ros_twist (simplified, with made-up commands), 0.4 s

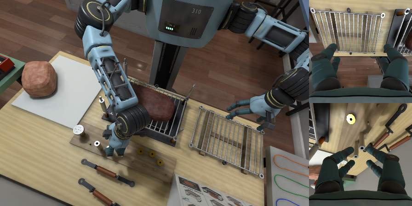R 606 -185 161, 9 -32 -94, 96 27 0, 28, tips 19 -22 131, 19 22 131, -19 23 131, -19 -23 131. L 453 294 253, 1 -1 -100, -20 -98 1, 105, tips 18 61 131, 19 -61 131, -19 -61 131, -19 61 131. Base. Camera 741 -85 744, -50 5 -87, -13 98 13

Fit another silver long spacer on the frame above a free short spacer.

right_twist: {linear: {x: 0.000, y: 0.000, z: 0.000}, angular: {x: 0.01, y: 0.00, z: -0.01}}
right_gripper: {position: 0.028}
right_thumb: {thumb_x: 0.000, thumb_y: 0.000, thumb_z: 0.000}
right_index: {index_x: 0.000, index_y: 0.000, index_z: 0.000}
right_middle: {middle_x: 0.000, middle_y: 0.000, middle_z: 0.000}
right_ring: {ring_x: 0.000, ring_y: 0.000, ring_z: 0.000}
left_twist: {linear: {x: -0.003, y: -0.003, z: 0.000}, angular: {x: 0.00, y: 0.00, z: 0.00}}
left_gripper: {position: 0.105}
left_thumb: {thumb_x: 0.000, thumb_y: 0.000, thumb_z: 0.000}
left_index: {index_x: 0.000, index_y: 0.000, index_z: 0.000}
left_middle: {middle_x: 0.000, middle_y: 0.000, middle_z: 0.000}
left_ring: {ring_x: 0.000, ring_y: 0.000, ring_z: 0.000}
cmd_vel: {linear: {x: 0.000, y: 0.000}, angular: {z: 0.000}}
